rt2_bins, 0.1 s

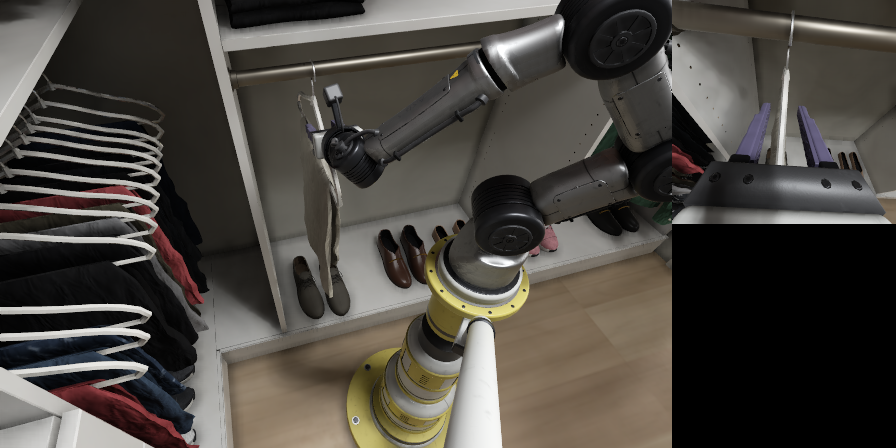R 362 -86 1001, 66 -66 -36, -71 -70 0, 40. Camera 39 432 1404, 33 -58 -75, -87 -49 0

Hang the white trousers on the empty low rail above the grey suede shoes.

0 121 136 134 131 131 128 113
